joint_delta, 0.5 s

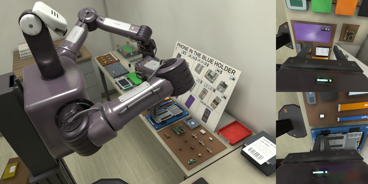R joints 108 8 -112 99 -68 14 91, 422 17 31, 1 0 -100, 100 0 1, 11. L joints 124 34 -131 94 -68 27 55, 526 222 97, 0 0 -100, 100 0 0, 81. Torso joints 677. Base. Camera 75 -651 723, 31 75 -58, 88 -45 -11

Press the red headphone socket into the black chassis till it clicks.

R487494489492508490496501 L498496499493500504496500 T499 B500500500
